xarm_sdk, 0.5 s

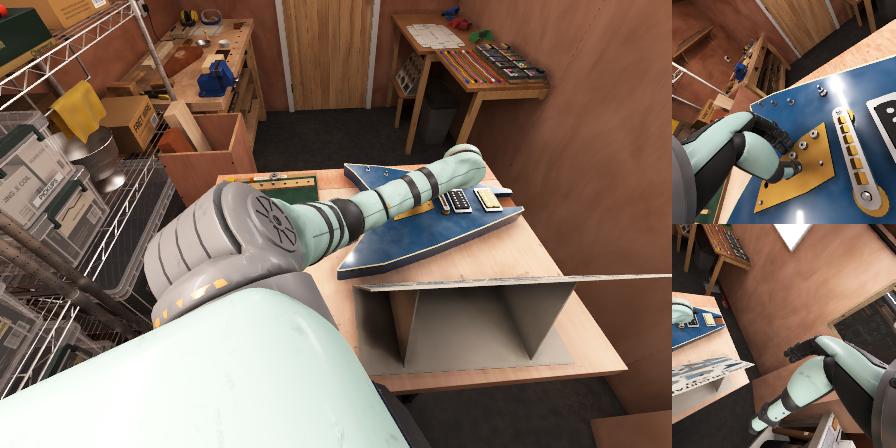R 340 38 574, 0 0 -100, 100 0 0, 81, tips 13 -10 103, 18 89 104, 3 90 105. L 502 453 60, 0 0 -100, 8 -100 0, 19, tips 13 -24 104, 20 -56 105, 6 -55 105. Base. Head 60 49. Camera 33 70 605, 32 57 -75, 87 -50 0
right.set_servo_cartesian([340.0, 38.2, 573.6, -179.9, 0.0, 90.1])
right.set_gripper_position(850)
right.move_thumb(12.6, -10.4, 103.3)
right.move_index(17.8, 89.0, 104.3)
right.move_middle(3.4, 89.6, 105.3)
left.set_servo_cartesian([501.6, 452.8, 59.9, -180.0, 0.0, 4.7])
left.set_gripper_position(197)
left.move_thumb(12.9, -24.1, 104.4)
left.move_index(19.9, -55.5, 105.3)
left.move_middle(5.7, -55.3, 105.2)
base.move(0.0, 0.0, 0.0)
head.move(60.3, 48.7)

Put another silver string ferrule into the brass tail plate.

right.set_servo_cartesian([340.0, 38.1, 573.6, -180.0, 0.0, 90.1])
right.move_thumb(12.6, -10.3, 103.3)
left.set_servo_cartesian([493.5, 459.6, 84.4, -180.0, 0.0, 5.0])
left.set_gripper_position(195)
left.move_thumb(13.0, -23.6, 104.4)
left.move_index(19.7, -55.4, 105.4)
left.move_middle(5.7, -55.7, 105.2)
head.move(60.1, 48.6)
